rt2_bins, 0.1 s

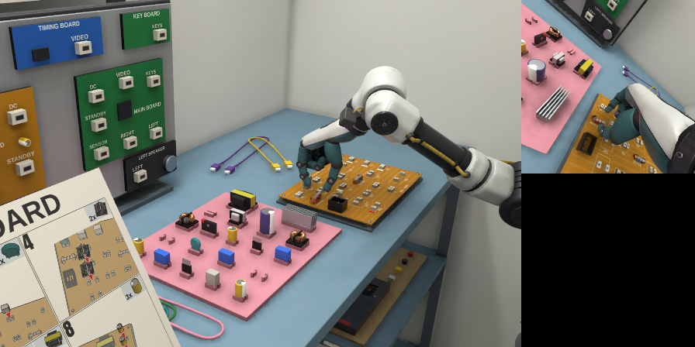R 492 -381 57, 0 0 -100, 93 -36 0, 14, tips 15 26 124, 15 67 125, 7 44 74, -10 40 66, -21 39 59. Base. Camera 420 589 489, 17 -90 -40, -98 -20 3

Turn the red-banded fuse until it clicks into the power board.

0 128 127 128 128 128 128 217 128 128 128 128 128 128 128 128 128 128 128 128 128 128 128 128 128 128
